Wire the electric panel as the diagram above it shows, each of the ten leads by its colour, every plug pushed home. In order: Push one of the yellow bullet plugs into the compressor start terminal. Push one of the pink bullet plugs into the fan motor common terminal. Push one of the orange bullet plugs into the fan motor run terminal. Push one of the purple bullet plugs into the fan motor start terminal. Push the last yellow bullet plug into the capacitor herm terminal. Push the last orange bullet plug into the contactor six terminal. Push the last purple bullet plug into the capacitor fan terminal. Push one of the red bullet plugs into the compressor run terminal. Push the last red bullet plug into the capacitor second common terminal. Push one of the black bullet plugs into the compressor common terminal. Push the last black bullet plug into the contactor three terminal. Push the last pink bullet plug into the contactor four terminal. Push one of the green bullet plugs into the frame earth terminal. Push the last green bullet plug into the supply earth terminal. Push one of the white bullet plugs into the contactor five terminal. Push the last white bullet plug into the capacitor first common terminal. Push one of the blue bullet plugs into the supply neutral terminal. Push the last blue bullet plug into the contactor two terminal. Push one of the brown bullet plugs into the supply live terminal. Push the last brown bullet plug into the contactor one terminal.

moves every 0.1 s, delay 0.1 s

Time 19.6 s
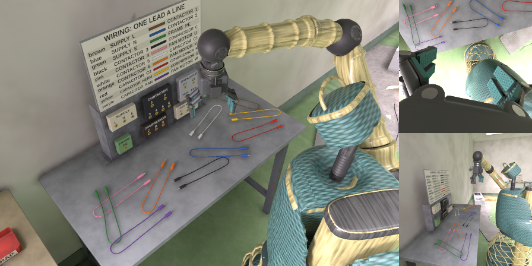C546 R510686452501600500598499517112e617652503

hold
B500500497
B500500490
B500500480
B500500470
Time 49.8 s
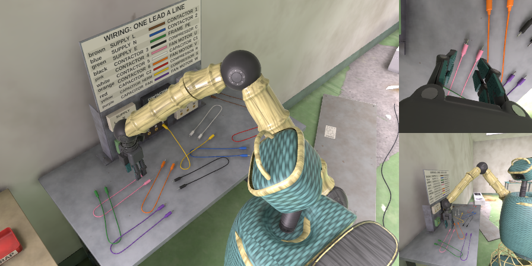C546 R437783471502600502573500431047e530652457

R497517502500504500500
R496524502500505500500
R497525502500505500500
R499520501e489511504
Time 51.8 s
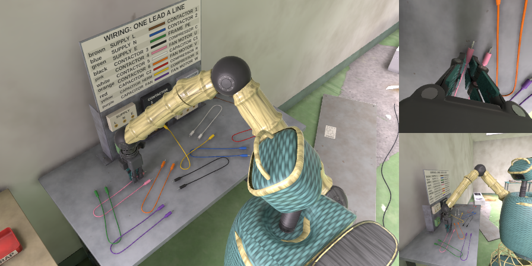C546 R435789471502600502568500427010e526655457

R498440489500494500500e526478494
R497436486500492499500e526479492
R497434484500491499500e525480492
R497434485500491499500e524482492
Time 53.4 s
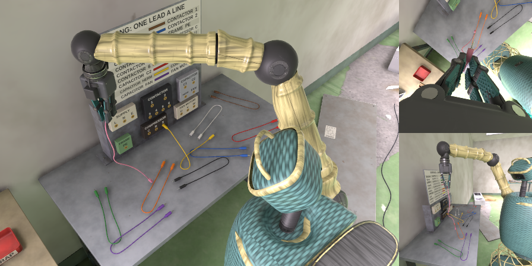C546 R430676446501600503595500468010e549634440

R514439498500489500500e502498497
R530449511500488500500e518493507
R544466524500487499500e535490518
R552485534500489499500e548490526
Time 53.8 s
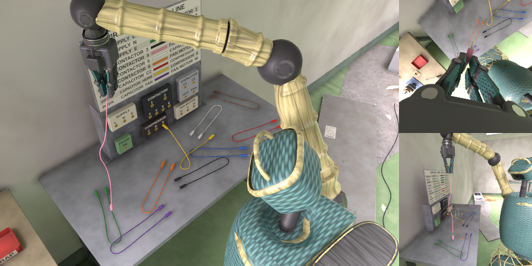C546 R442654449500600503599500485010e557632443

R553499539500490500500e555492530
R553506539500491500500e556496531
R554511539500491499500e555500531
R553514540500491499500e554504531
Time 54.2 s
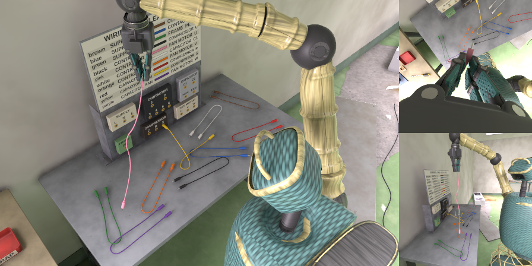C546 R466656465500600503600500500010e582630456

R552517539500492499500e553507531
R551522538500492499500e553510531
R549526536500491500500e551514530
R547530535500491500500e549518529
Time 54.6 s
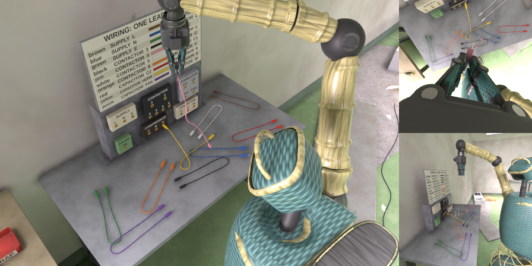C546 R488666482499600503599500513010e606634469

R545535534500491499500e547520528
R541540533500492499500e543522528
R535545532500492499500e539525528
R529549531500491500500e533527528
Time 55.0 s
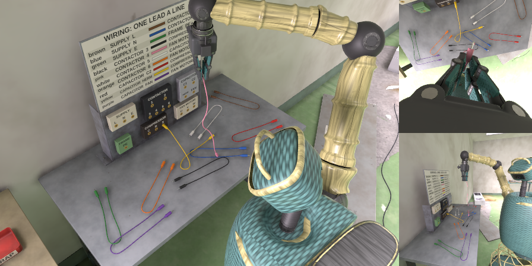C546 R508686498499600503596500527010e625644481

R521553529500491500500e525527528
R512555527501491500500e516526526
R504557524501491500500e507524525
R497558522500491500500e500522524
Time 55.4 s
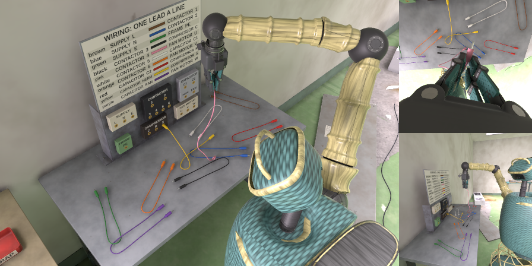C546 R513708508499600503592500539010e633655493

R493559521500492500500e495521524
R491560521500492500500e491521523
R490559520501492500500e490520523
R490559520501492501500e488521523
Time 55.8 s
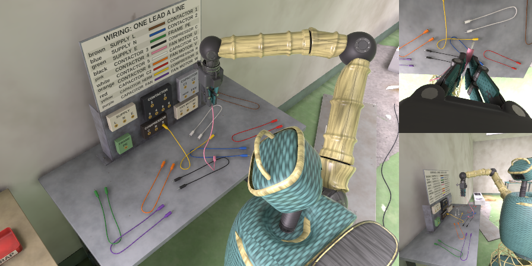C546 R509737519499600503586499551010e630664503

R489559519500492501500e487522522
R489559520500492501500e485523521
R489559520501492501500e483523521
R489559520501492501500e482523520
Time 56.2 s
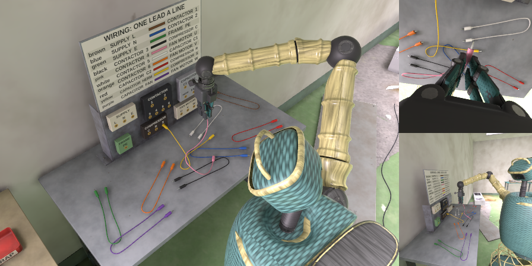C546 R505763527499600502579500562010e623674513

R486554522501493500500e479523519
R482544526500495500500
R479531525500497501500
R480518522
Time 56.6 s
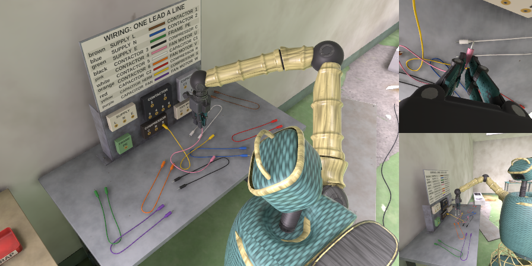C546 R499780537499600501574500567010e613683520

R485507516
R492501508
hold
hold
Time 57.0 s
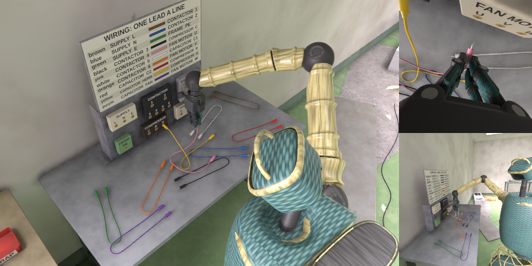C546 R495782541498600502574500567010e609684521

hold
hold
R499500499
Re500503502
R500499500
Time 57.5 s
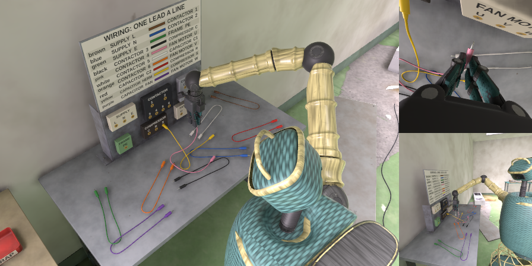C546 R495782541498600502574500567010e609685522

hold
hold
hold
R492501504501500501500
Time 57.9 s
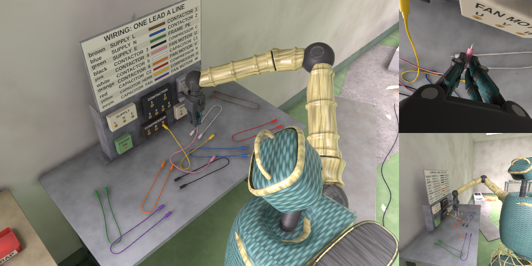C546 R495782541498600502574500567010e609685522

R486502509502499501500
R486501509502499501500
R490500507
R494499505
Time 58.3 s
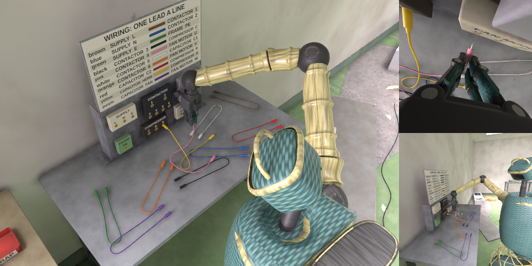C546 R490782545496600504574500567010e604685522

R494500506
R493500506e495505502
R494500505
R496499504
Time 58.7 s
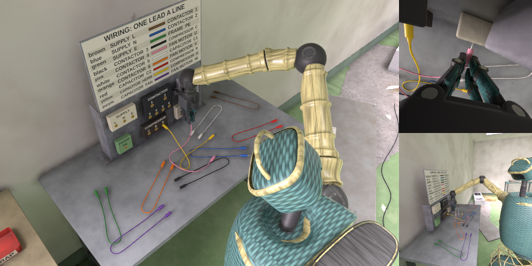C546 R488782547497600504574500567010e602687523

hold
hold
hold
R499499500503500503500
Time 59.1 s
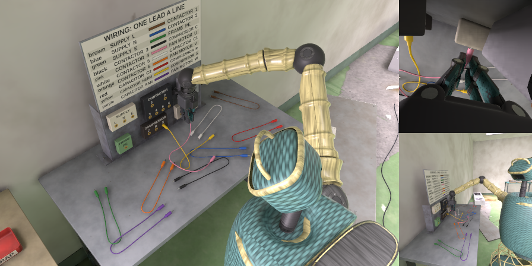C546 R487782548497600504574500567010e601687523

R498500501506500506500
R497499502507500507500
R495498504506500506500
R493497507504500504500
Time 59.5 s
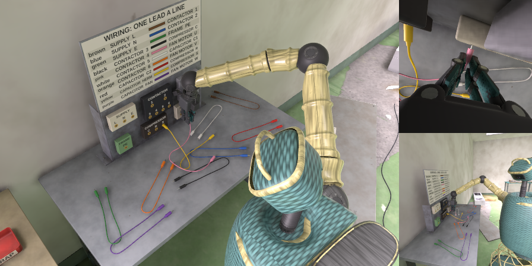C546 R487783548490599512574500567010e604685522

R491497508
R492498507
hold
hold
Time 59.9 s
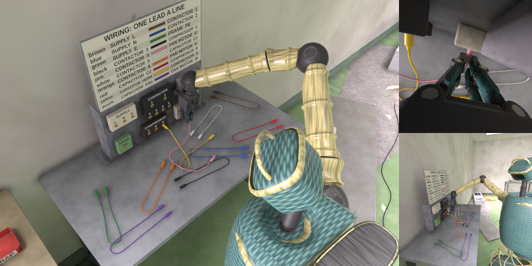C546 R486783549490599512574500567010e603685522

R498498502
R500498499
hold
R500498499e503501501
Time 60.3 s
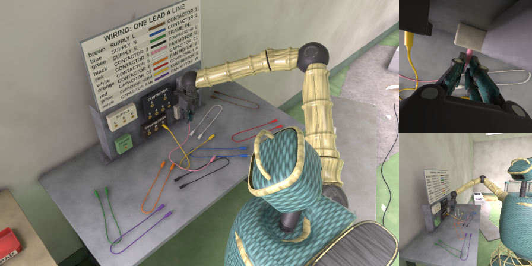C546 R486783549488598513574500567010e604684522

R500498499e504502502
hold
R500498499501500501510
hold
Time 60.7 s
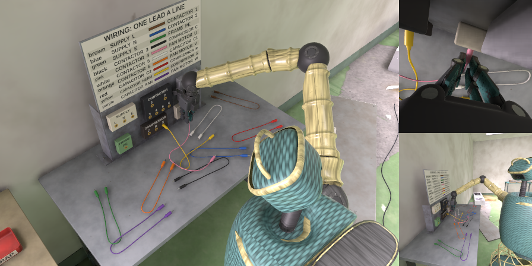C546 R486782549488598514574500567021e605685522

hold
hold
R501498499
R504488496
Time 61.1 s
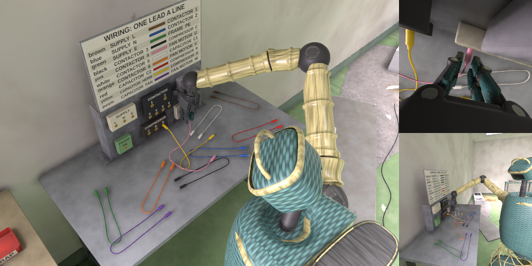C546 R486782549488598514574500567020e605685522

R509478490
R520478475500501499500e524488491
R527486459499504499527e527486489
R511495448498514499500e503479486
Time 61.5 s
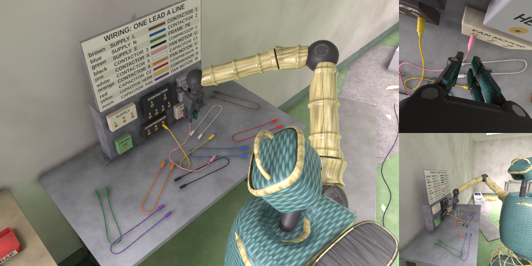C546 R494775538488598514576500565020e614679518

R489502442497524498500e470472483
R470508442496531497500e446472481
R462509445495534497500e435476480
R460509448494535498500e434481479
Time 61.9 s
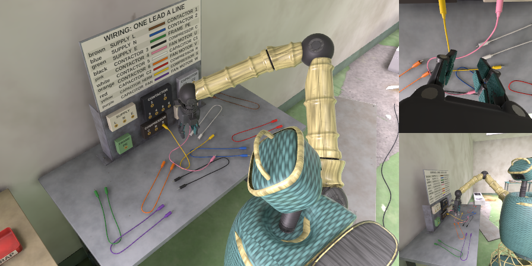C546 R484777515497599513596500528047e595668510

R459510448494535499500e437485477
R459511448495535500500e440488476
R460510450495533501500e445491475
R467507459496526501500e458494479
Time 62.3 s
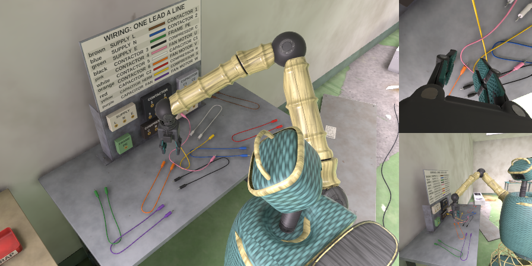C546 R467781493502600506597499477047e569662500

R477505472497518501500e472497485
R488502485498510501500e487499493
hold
hold
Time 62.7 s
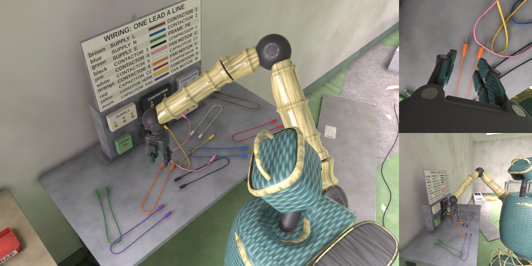C546 R460782485502600503592499460047e561661495

hold
R499509500500498501476
R498519500500495500500
R499525501500494500500
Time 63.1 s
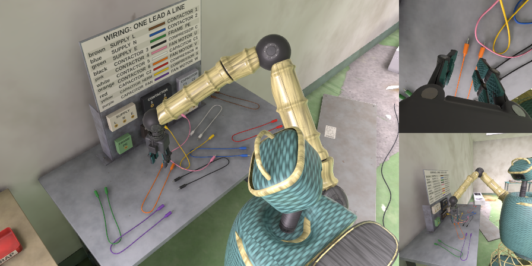C546 R460786485502600503593500463026e559663496

R499525501500495500500e491512508
R500520500e493511507
R500514500500499500500
R500509499
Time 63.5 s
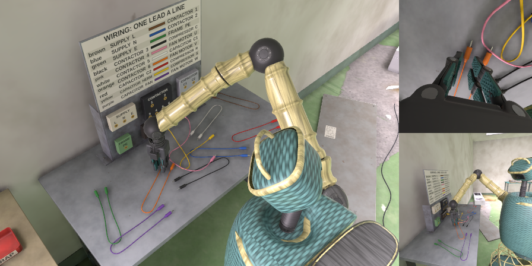C546 R460795486502600503595499468023e556667499

R500506499
R500503500
hold
hold
R499501500500500500490
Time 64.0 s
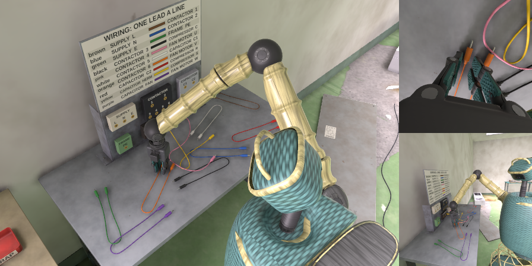C546 R460796486501600503595500468023e555668499

R499501500500500500490
R500501500501500500490
R500500499501500500493
R500500499500500500494
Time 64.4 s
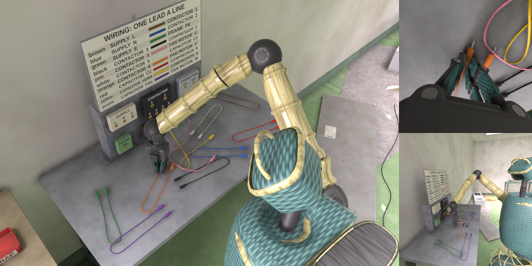C546 R460797486501600503595500468011e555667498

R500500500500500500494
R500493500500500500495
R500481500e509493499
R499464498500499500500e515488497
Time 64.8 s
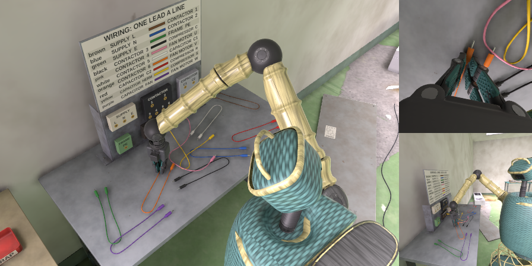C546 R460795486501600503595500468010e557666498

R499450494500498500500e519483493
R497440490500496500500e521480490
R496436487500495499500e519481488
R495434487500495499500e517482487
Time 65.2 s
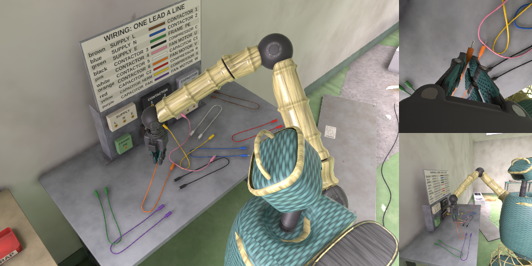C546 R459772483501600503596500472010e565658494

R496434487500495500500e516483487
R496433487500495500500e515483487
R496434486500494499500e511485486
R495434486500494499500e509486485
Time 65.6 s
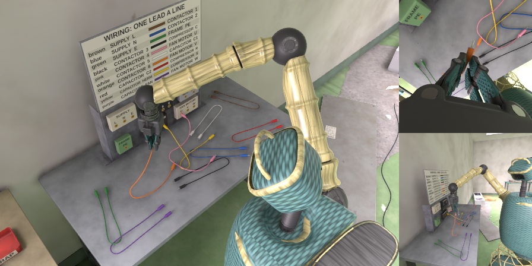C546 R457740476500600504598500481010e572650488

R495435486500495499500e507487485
R496434487500495500500e504487485
R495434487500494500500e502487484
R494434486500494500500e498488482
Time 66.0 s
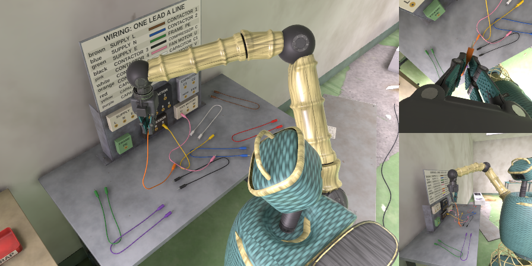C546 R455711471500600504599500489010e574644481

R495435485500495499500e495490482
R495434486500495499500e493490481
R495434486500495500500e491490480
R494434486500494500500e488491478
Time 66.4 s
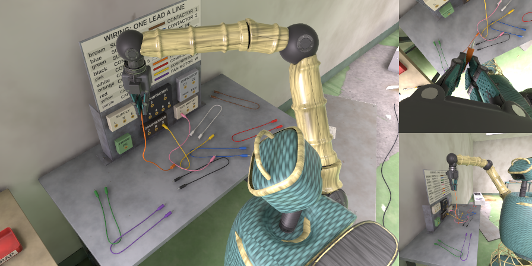C546 R453686465500600504600500496010e572640473

R494435485500494500500e483493477
R487442482500494500500e475495475
R476454477500493499500e463498472
R465479474500493499500e457503475
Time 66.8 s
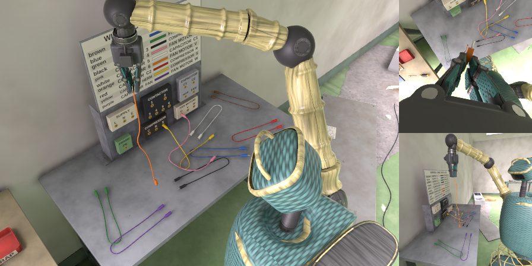C546 R449660458500600503600500505010e561638463

R455513473500494500500e457510482
R452536475500495500500e459514487
R451542475500495500500e459517489
R452543474500494501500e460518490
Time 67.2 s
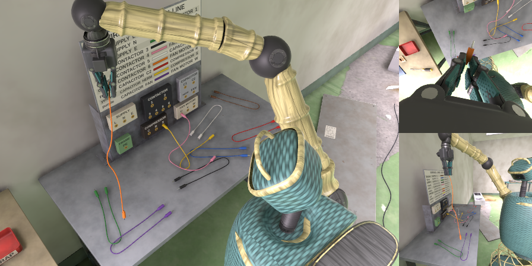C546 R430665447501600503599499514010e543643456

R453546475500494501500e461520490
R464552485500493501500e471519499
R480557500500492501500e488515515
R500555517500492501500e507509530
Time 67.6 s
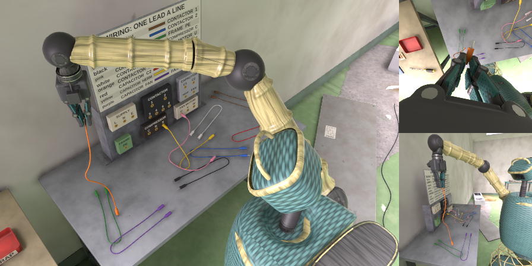C546 R413686439500600504597499524010e531651456

R519548530499493501500e524504540
R532540536499494501500e534502543
R538535539500495500500e538502543
R538533540500495500500e538504540
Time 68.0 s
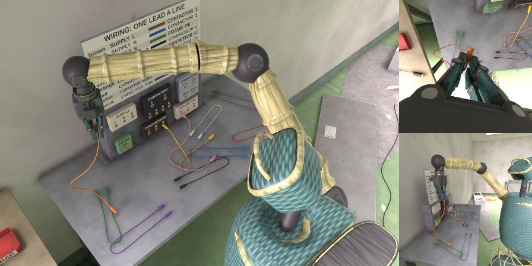C546 R422706452499600503594500533010e544652473

R538532540500495499500e538506538
R539532540500495499500e537508536
R539531540500495499500e538509534
R539532539500495500500e538512533
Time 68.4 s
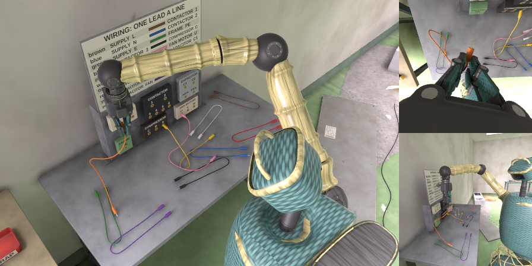C546 R439720469498600503591500541010e561655489

R538532539500495500500e537513531
R538531539500495499500e537515529
R538531539500495499500e537516527
R538532539501495500500e538518526
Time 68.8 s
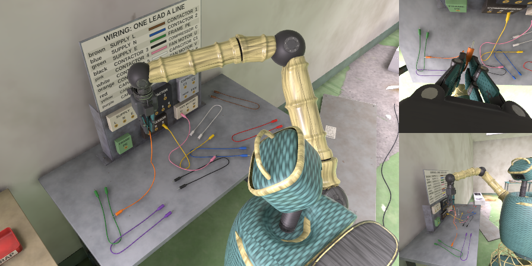C546 R457734486498600503588500548010e578662502

R538531539501495500500e538519525
R537531539500495499500e537520523
R537531539500495499500e537520521
R538532539500495500500e538522519
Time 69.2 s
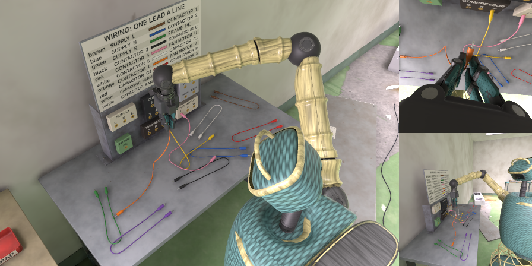C546 R473748503498600503584500554010e595670512

R539532538500495500500e538523518
R538531539501495500500e537524516
R538531539501495499500e536524514
R538532538500495499500e536525512
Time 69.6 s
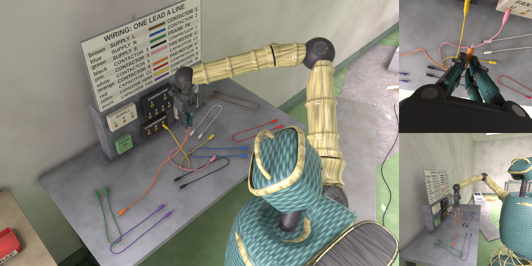C546 R490762520497600503580500561010e612681519

R538532539500495500500e536526510
R531530540501496500500e528524509
R517528540501497500500e513521509
R502523536501498499500e498515508
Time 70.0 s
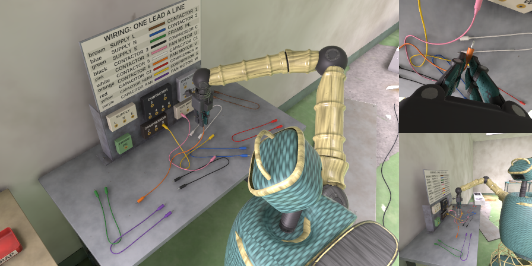C546 R506777539497600502575501566010e624692524

R490515527e486509507
R488507517
R492502506
hold
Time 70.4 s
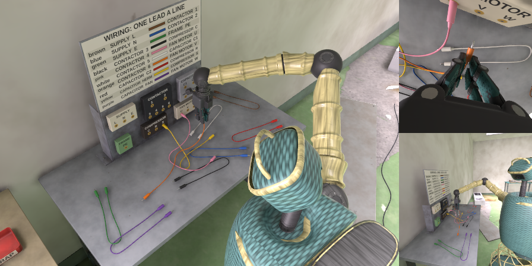C546 R503782547498600503574500567010e619695526

R499498499
hold
R498499499
R498500500
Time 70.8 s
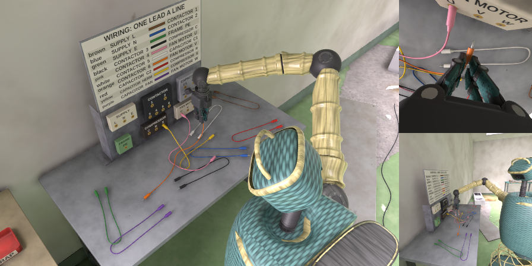C546 R502782547498600503574500567010e619694526

R492500504501499501500
R487501508501499502500
R487501509
R492500508
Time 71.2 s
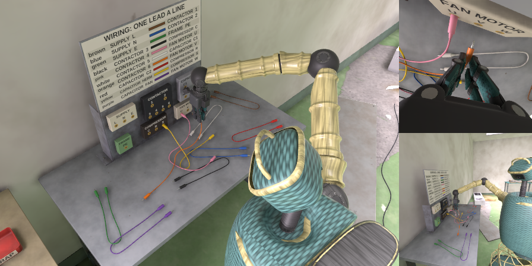C546 R499782550497600504574500567010e615694526

R495500506501500500500
R495500506
R493500506
R493499505e494504502
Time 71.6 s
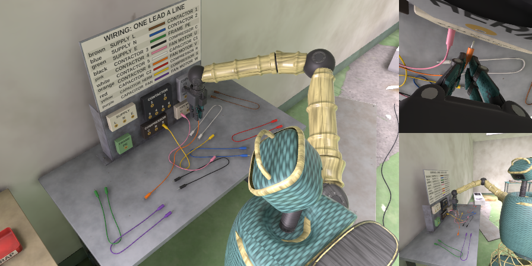C546 R496782553497600504574500567010e612694526

R496499503e497504502
hold
hold
hold
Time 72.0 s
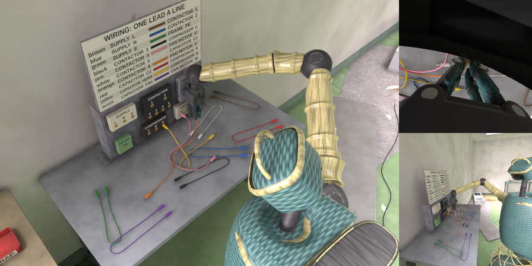C546 R495782554497600504574500567010e611696527

hold
R498499501504500504500
R497499502507500506500
R497498502507500507500
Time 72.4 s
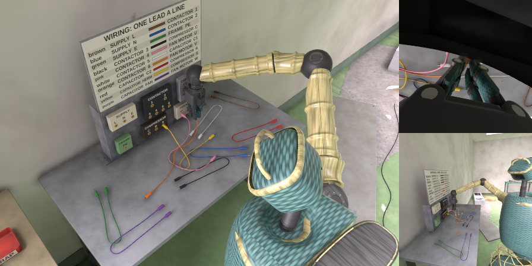C546 R495783554494600507574500567010e613695527

R496497503506500506500
R493497506504500504500
R492497508
R493497506
